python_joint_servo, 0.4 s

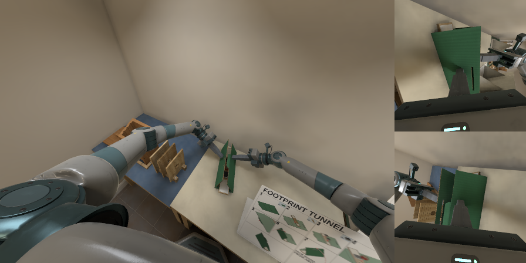R joints 54 30 -85 72 -58 32 5, 662 -23 80, 15 80 -58, 6 -59 -80, 0. L joints 54 24 -76 52 -56 65 2, 643 61 81, -18 -79 -58, 6 -60 80, 0. Torso joints 885. Base. Camera 132 29 811, 65 25 -72, 36 -93 0
right.servo_j([0.938, 0.529, -1.487, 1.254, -1.017, 0.561, 0.088])
right.gripper.move(0.000)
left.servo_j([0.942, 0.426, -1.327, 0.915, -0.980, 1.142, 0.034])
left.gripper.move(0.000)
torso.move(0.885)
base.move(0.000, 0.000, 0.000)

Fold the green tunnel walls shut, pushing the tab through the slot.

right.servo_j([0.937, 0.519, -1.494, 1.248, -1.025, 0.553, 0.093])
left.servo_j([0.937, 0.424, -1.325, 0.907, -0.978, 1.145, 0.024])
